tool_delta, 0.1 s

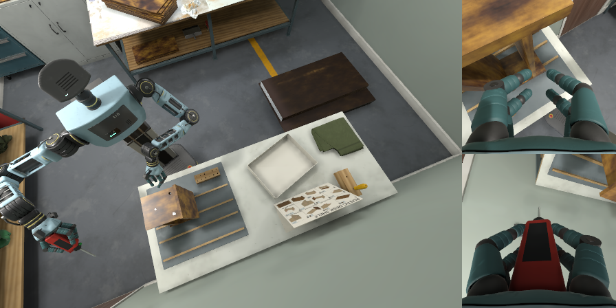R -713 825 -90, 45 67 -59, 79 0 61, 35, tips 19 -27 129, 19 24 129, -19 25 130, -19 -24 130. L -463 1035 200, -9 80 -59, -98 4 20, 21, tips 19 19 131, 19 -19 131, -19 -19 131, -19 20 131. Base. Camera 1335, -4 94 34, 100 4 0

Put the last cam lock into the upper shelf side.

R500500499500500500485t500531487i500456472m500455472r501544472 L478529558498501500501t500500500i500500500m500500500r500500500
